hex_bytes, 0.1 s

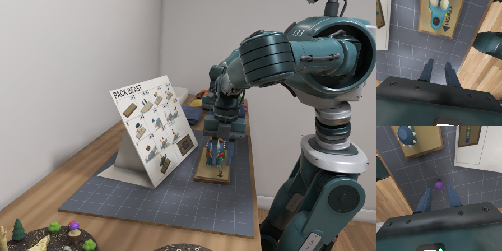R 129 374 1322, 0 100 -1, -99 0 15, 35. L 117 353 903, 0 100 1, 99 0 -14, 30. Base. Camera 461, 2 28 96, 100 -7 0

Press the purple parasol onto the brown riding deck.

800800800800800800AD7800800800800800800BB3800800800
